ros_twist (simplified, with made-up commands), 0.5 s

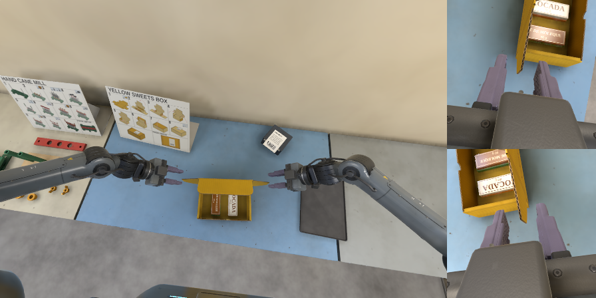R 378 -177 226, -6 68 -73, 100 5 -3, 36. L 352 204 227, 4 -68 -73, -100 -7 0, 36. Base. Camera 216 6 944, 36 4 -93, 10 -99 0

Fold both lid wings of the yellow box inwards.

right_twist: {linear: {x: -0.004, y: 0.018, z: -0.018}, angular: {x: 0.00, y: -0.03, z: 0.00}}
right_gripper: {position: 0.036}
left_twist: {linear: {x: 0.000, y: -0.018, z: -0.021}, angular: {x: 0.00, y: 0.00, z: 0.00}}
left_gripper: {position: 0.036}
cmd_vel: {linear: {x: 0.000, y: 0.000}, angular: {z: 0.000}}
